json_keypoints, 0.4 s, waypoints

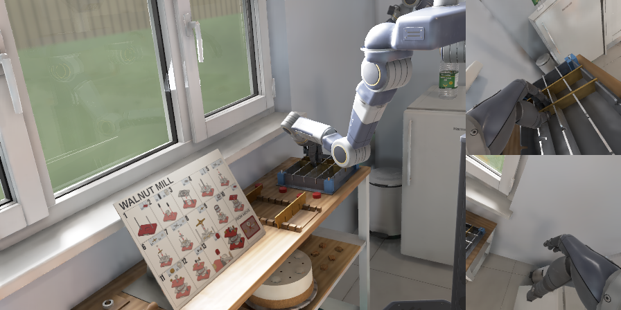R 460 -374 422, 0 0 -100, 100 0 0, 96, tips 15 -12 123, 21 106 124, 4 106 125, -13 107 122, -28 104 102. L 529 -12 45, -2 -8 -100, -27 96 -7, 8, tips 15 -36 125, 24 -58 126, 6 -58 126, -10 -41 64, -22 -40 57. Base. Camera -590 1290 706, 74 -59 -33, -65 -75 -10
{"right": {"points": [459.8, -374.8, 541.8, 401.6, -374.4, 421.9, 517.6, -374.4, 421.7], "thumb": [14.9, -12.0, 123.1], "index": [21.1, 105.6, 124.2], "middle": [3.9, 106.3, 125.3], "ring": [-12.6, 106.7, 121.6], "little": [-28.1, 104.4, 102.2]}, "left": {"points": [531.9, -3.1, 164.9, 525.4, 1.0, 44.4, 532.8, -25.5, 46.2], "thumb": [15.4, -35.7, 124.7], "index": [23.6, -58.3, 126.0], "middle": [6.5, -58.3, 125.7], "ring": [-9.7, -40.9, 63.7], "little": [-22.1, -40.2, 57.4]}, "base": [0.0, 0.0, 0.000]}

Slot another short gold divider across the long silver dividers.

{"right": {"points": [459.8, -374.7, 541.7, 401.7, -374.4, 421.8, 517.7, -374.4, 421.7]}, "left": {"points": [529.5, -0.5, 198.1, 523.9, 3.4, 77.5, 531.5, -23.2, 79.5], "thumb": [15.4, -35.8, 124.7], "index": [23.6, -58.4, 125.9], "middle": [6.5, -58.4, 125.7], "ring": [-9.7, -40.7, 66.5], "little": [-21.8, -39.8, 58.2]}, "base": [-0.1, 0.1, 0.000]}
